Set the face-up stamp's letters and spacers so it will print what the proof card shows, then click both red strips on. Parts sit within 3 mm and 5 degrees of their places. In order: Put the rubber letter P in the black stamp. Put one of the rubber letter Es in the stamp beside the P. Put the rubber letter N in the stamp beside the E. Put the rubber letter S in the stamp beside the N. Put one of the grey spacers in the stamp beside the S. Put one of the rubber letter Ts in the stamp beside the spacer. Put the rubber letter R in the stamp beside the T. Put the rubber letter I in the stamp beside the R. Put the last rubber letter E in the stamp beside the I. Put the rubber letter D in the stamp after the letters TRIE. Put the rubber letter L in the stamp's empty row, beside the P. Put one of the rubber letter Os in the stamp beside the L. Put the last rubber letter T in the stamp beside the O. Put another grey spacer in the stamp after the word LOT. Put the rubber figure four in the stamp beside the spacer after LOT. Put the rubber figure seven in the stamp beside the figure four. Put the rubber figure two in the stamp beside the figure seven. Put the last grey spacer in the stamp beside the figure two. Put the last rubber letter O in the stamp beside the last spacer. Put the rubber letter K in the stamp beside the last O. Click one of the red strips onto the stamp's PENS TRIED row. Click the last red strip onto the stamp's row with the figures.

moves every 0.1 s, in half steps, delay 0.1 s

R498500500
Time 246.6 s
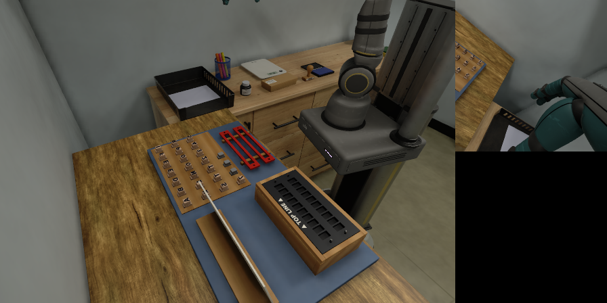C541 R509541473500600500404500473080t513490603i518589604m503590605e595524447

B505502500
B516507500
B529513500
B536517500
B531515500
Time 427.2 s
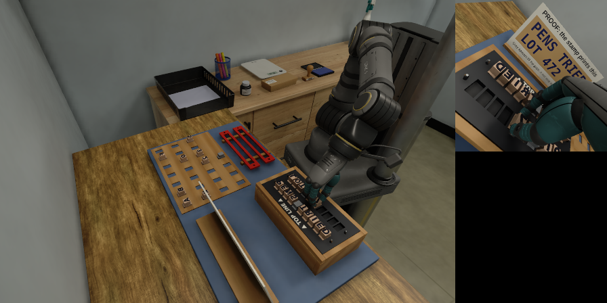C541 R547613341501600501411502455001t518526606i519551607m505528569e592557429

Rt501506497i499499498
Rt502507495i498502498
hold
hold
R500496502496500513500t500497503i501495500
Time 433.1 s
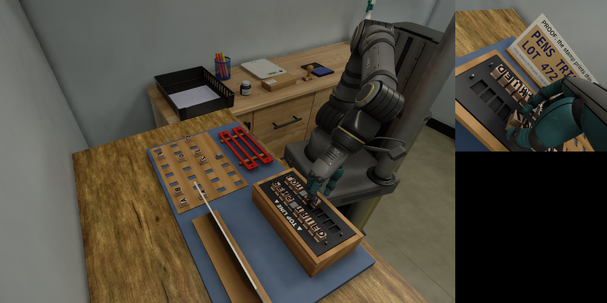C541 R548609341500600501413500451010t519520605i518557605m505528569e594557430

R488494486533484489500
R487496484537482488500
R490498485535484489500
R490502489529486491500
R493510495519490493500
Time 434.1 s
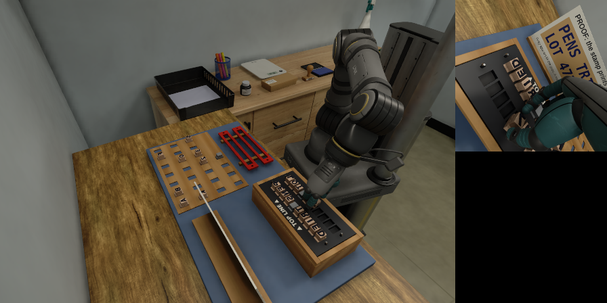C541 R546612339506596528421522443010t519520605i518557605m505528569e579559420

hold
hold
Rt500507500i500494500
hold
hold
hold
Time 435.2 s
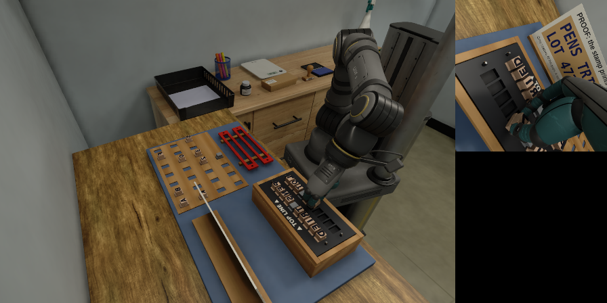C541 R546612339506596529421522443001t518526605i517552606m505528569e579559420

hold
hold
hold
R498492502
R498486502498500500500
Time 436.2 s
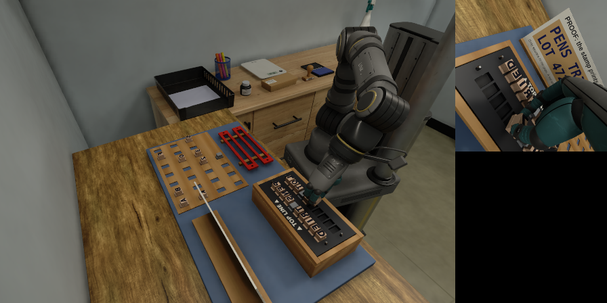C541 R546610339499598521417511446001t518526604i518551606m505528569e583558423

R500500502481514523500
R500502502479514523500
R500502502481512521500
R500502502486508516500
R500500502
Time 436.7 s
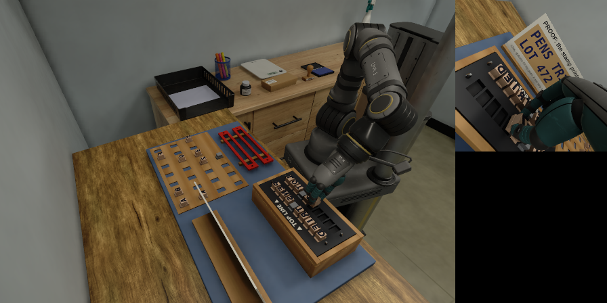C541 R546610339486599509412492453001t518526604i518551606m505528569e588557426

R498500502497502505500
R498498502
hold
hold
R498500500503502508500
R500502500506504515500
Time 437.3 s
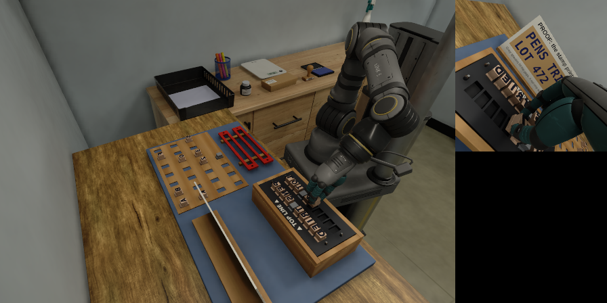C541 R546610339484598508412490454001t518526604i518551606m505528569e589557427

R502504498511506521500
R502504498512506522500
R500506498509504517500
R498506500
R498506502
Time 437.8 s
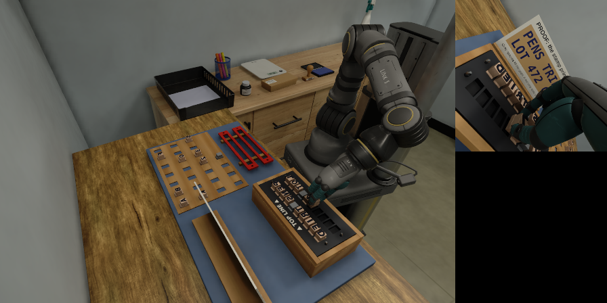C541 R546611339473595514412482456001t518526604i518551606m505528569e586557423

R498508502500500502500
R500506502
R502504500500500500500
R500502500495500493500
R494504503490500485500
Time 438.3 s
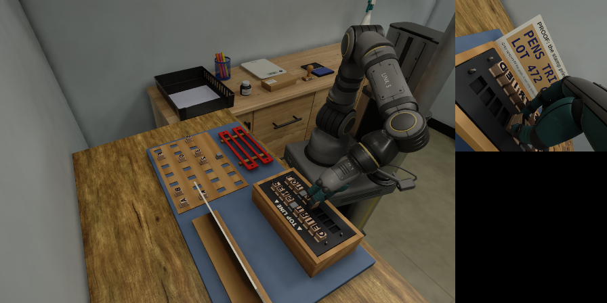C541 R546612339471595515412480456001t518526604i518551606m505528569e585558423

R491506505486500478500
R489508508484500476500
hold
R495502505492500489500
R496502503
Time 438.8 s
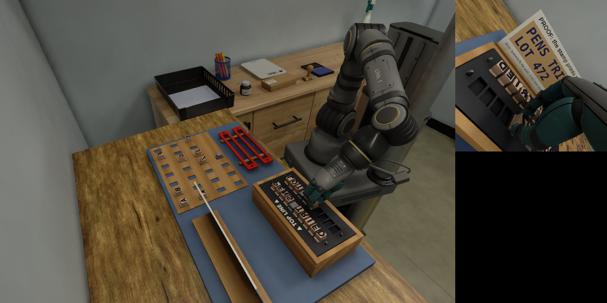C541 R545613339483598507410488457001t518526604i518551606m505528569e588557426

hold
hold
hold
Rt504495500i500506500
Rt507492500i500511500
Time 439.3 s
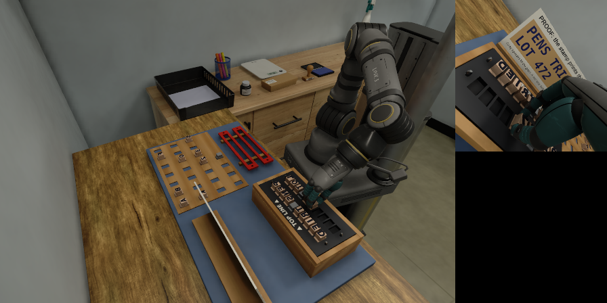C541 R545614339485599506410489457001t518526604i517551606m505528569e589557426

Rt509490499i500514499
Rt503495500i500507500
Rt498500501i500499500
Rt495503501
Rt495503501i500496500
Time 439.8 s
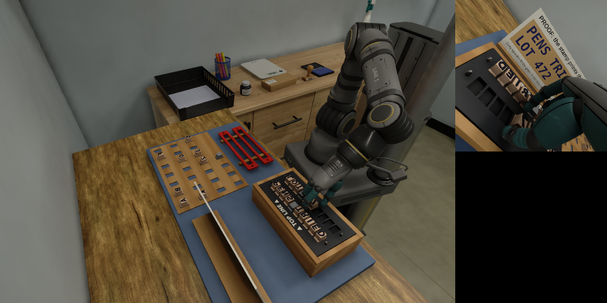C541 R545614339485599506410489457014t523518604i518561606m505528569e589557426

hold
hold
hold
R496482503
R489468510
R464464528500500498500
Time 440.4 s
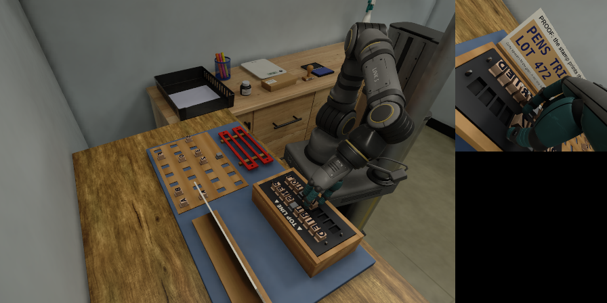C541 R545613339485599506410489457010t519520605i517558606m505528569e589557427

R437472550499498496500
R412484570497498494500
R397492583497498494500
R390496588497498494500
R387500591497498494500
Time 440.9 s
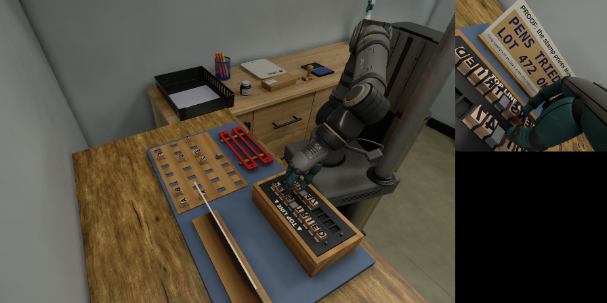C541 R532609350487599506410491457010t519520605i517558606m505528569e595557432

R387506591497498494500
R387514591497498494500
R388522588497498494500
R388526588497498494500
R390528588497498494500
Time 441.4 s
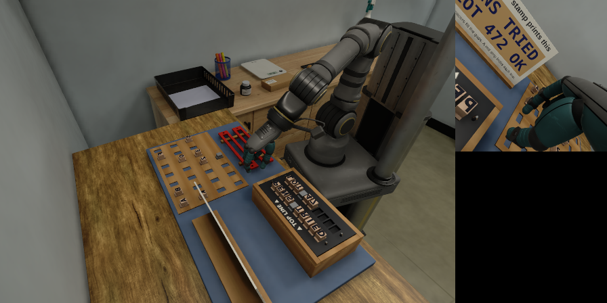C541 R511611367492600504411494455010t519520605i517558606m505528569e592557433

R390530588497498494500
R390530588497498494500
R390530588497498494500
R397530581497498494500
R410530571
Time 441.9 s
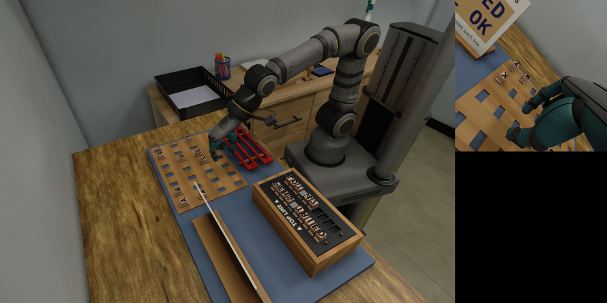C541 R490616383496600501411497454010t519520605i517558606m505528569e581557431

R435532553499498494500
R459532533
R478528518499500496500
R491522507
hold
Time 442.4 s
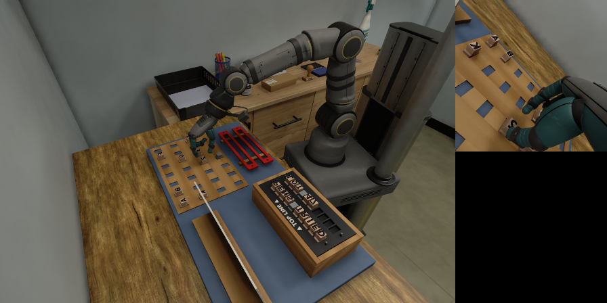C541 R479622391500600501412500453010t519520605i517558606m505528569e574558429

hold
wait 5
R500500500
hold
hold
R500516500
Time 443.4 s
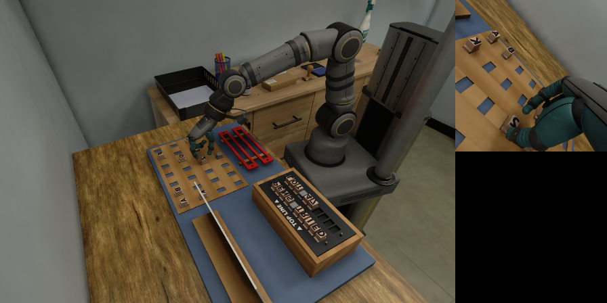C541 R479624391500600501411500454010t519520605i517558606m505528569e574558429

R500530500498502500500
R500532500
hold
hold
hold
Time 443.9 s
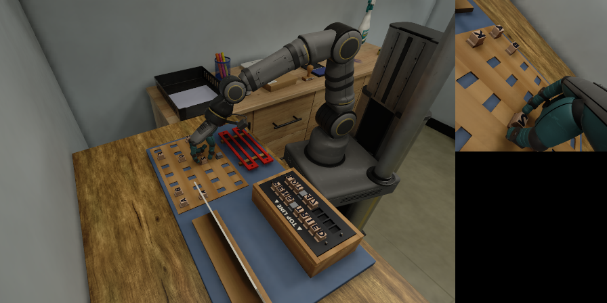C541 R479628391500600500411500454010t519520605i517558606m505528569e573559429

hold
Rt500506500i500494500
Ri500493499
hold
hold
Rt499502500i500498500
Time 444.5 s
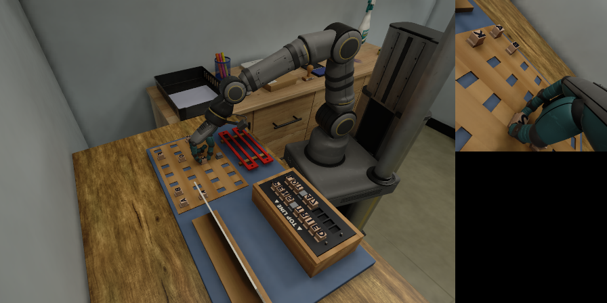C541 R479628391500600500411500454002t519525605i518552605m505528569e573559429

Rt499503499i500497500
Rt499504499i501496500
Rt499505498i501495499
Rt499505498i500494499
Rt500505498i499494498
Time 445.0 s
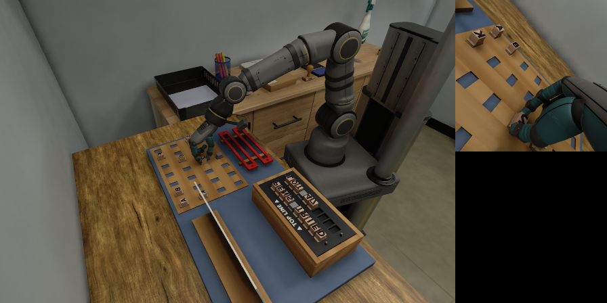C541 R479628391500600500411500454001t518527604i519552606m505528569e573559429

Ri499493497
hold
hold
hold
R500482500
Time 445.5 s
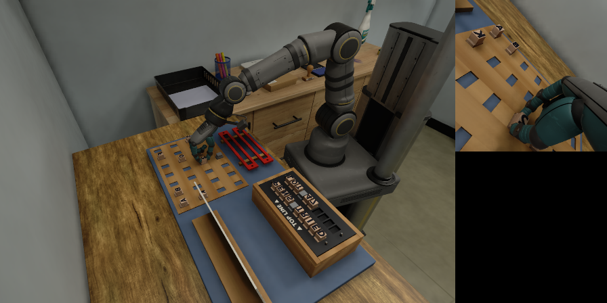C541 R479628391500600500411500454001t518526604i518551605m505528569e573559429

R502462500
R516438487502500500500
R534426472502500502500
R561430448503500504500
R584442430503500506500
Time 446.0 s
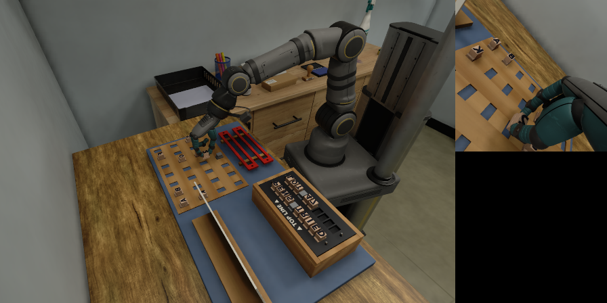C541 R483618388499600501411499454001t518526604i518551605m505528569e578558430

R599454420
R606460415503500504500
R606462413503500504500
R606462413505500505500
R606464413
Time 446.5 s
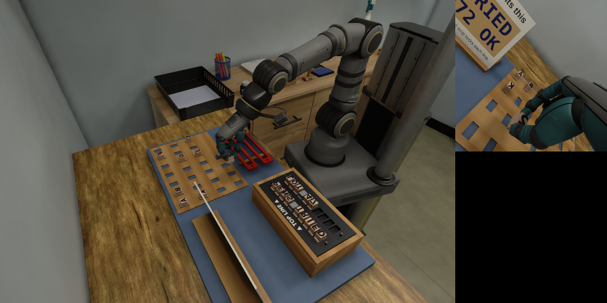C541 R503610372495600503411497454001t518526604i518551605m505528569e589557432

R606464413503500504500
R608472412503500504500
R608480410503500504500
R609490410503500506500
R609496410503500506500
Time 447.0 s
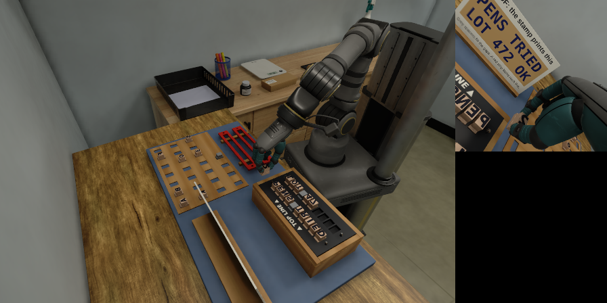C541 R524604355492600505411495454001t518526604i518551605m505528569e593557432

R609500410
R608500412503500504500
R597506420503500504500
R583512433503500504500
R556522455503500506500
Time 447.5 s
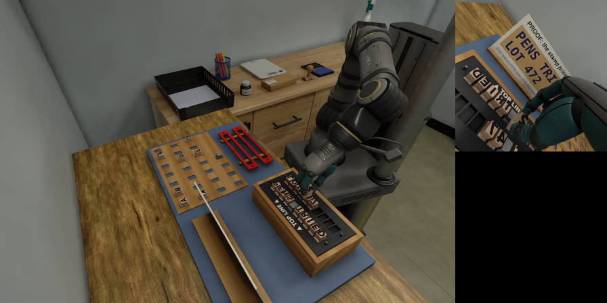C541 R544605338488599507411493454001t518526604i518551605m505528569e588557426

R531530477
R511528492
R502520500
R498512502
hold
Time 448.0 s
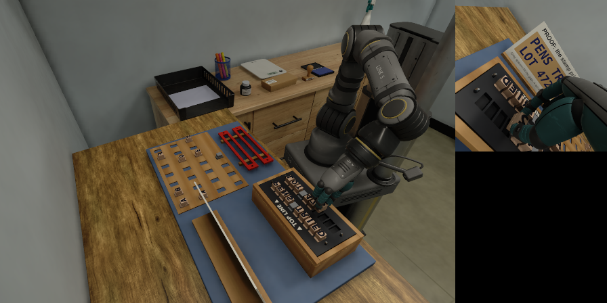C541 R548610335487599508412492454001t518526604i518551605m505528569e586557424

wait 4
R496498503
hold
hold
hold
R496504503504502497500
R494510503505506495500
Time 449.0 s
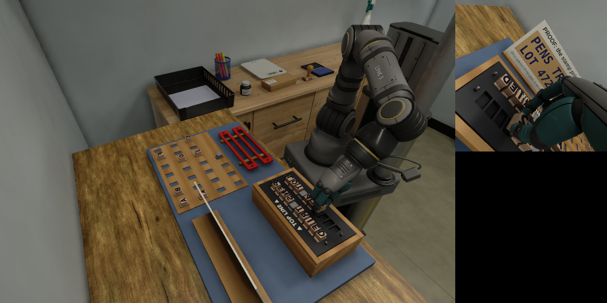C541 R548610335487599508411492454001t518526604i518551605m505528569e586557424

R494514503507506493500
R496512503503504495500
R500508500
R502504500500500498500
R500502500495500493500
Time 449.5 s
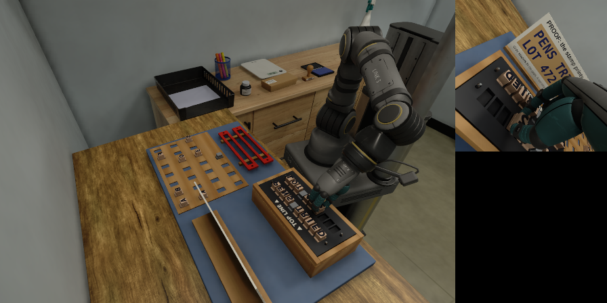C541 R548612335490599511410495456001t518526604i518551605m505528569e584558422

R494504503492500485500
R491506505486500478500
R489510508484500476500
hold
hold
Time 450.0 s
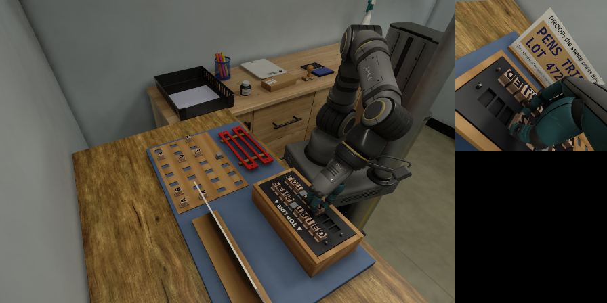C541 R547614336502600504410503456001t518526604i518551605m505528569e585557424

hold
hold
hold
Rt504492500i500510500
Rt507488499i500513499
Rt508485498i499512498
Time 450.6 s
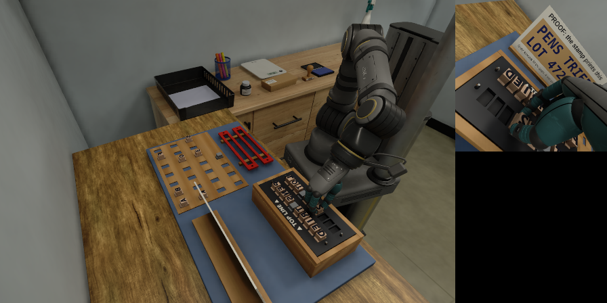C541 R547614336503600503410504456005t520523604i518554605m505528569e586557425

Rt502495500i500506500
Rt497502501i500498501
Rt495506501i500493502
Rt496506501i500488501
Ri500496501
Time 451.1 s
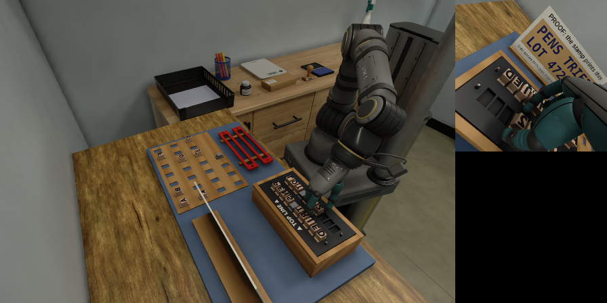C541 R547614336503600503410504456012t522518604i518558605m505528569e586557425

Rt498502500i500501500
Rt499500500i500505500
hold
hold
R495482505
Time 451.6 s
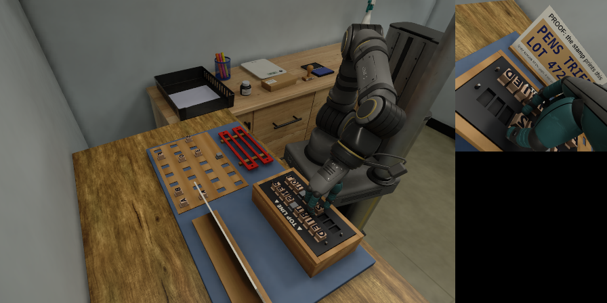C541 R547614336503600503410504456010t520520605i518557606m505528569e586557425

R488466512
R465462538
R440470568498498500500
R413482594
R400492611
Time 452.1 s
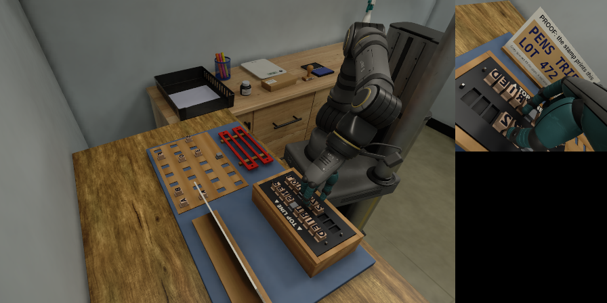C541 R542609342503600503410504456010t520520605i518558606m505528569e590557429

R393498618
R391504620498498502500
R393512620
R393522618
R393532618498498502500
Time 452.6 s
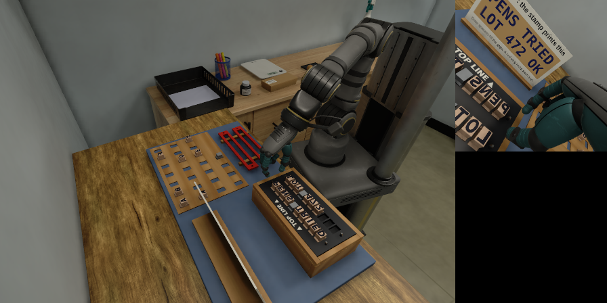C541 R521609364502600501411503455010t520520605i518558606m505528569e596557435

R393536618
R395540618
R396538615500498502500
R403538608501498504500
R415536594
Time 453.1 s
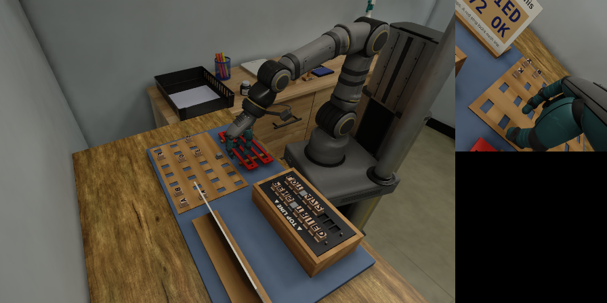C541 R501616386502600500411502454010t520520605i518558606m505528569e590557435

R436536571
R459536547498498502500
R478530526
R490522512
hold
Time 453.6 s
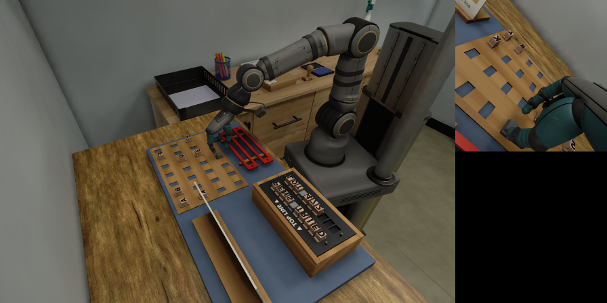C541 R491623397500600500412500453010t520520605i518558606m505528569e585557434

hold
hold
R500502500
hold
hold
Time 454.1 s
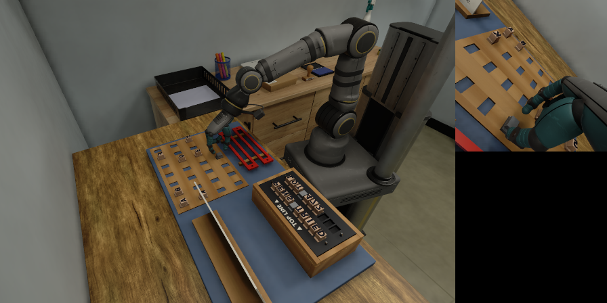C541 R491624397500600500412500453010t520520605i518558606m505528569e585557433

R498514500
R498526502500498500500
R498528502
hold
hold
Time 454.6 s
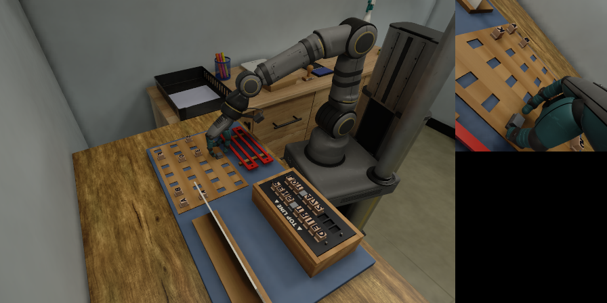C541 R491628398500600500412500452010t520520605i518558606m505528569e584557433

hold
hold
R498500500
hold
Rt499507500i500493500
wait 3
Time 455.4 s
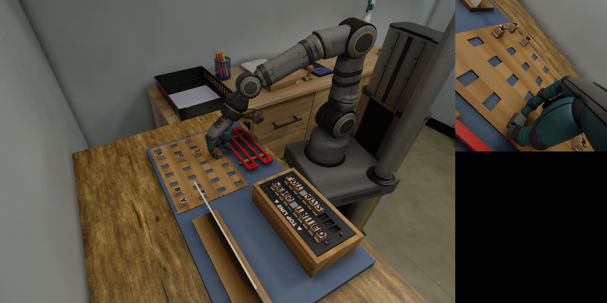C541 R491628398500600500412500452002t519525605i518552606m505528569e584557433

Rt500502500i500498499
Rt500503500i499498498
Rt500504500i499497498
Rt501505499i499497498
Rt501506498i500496498
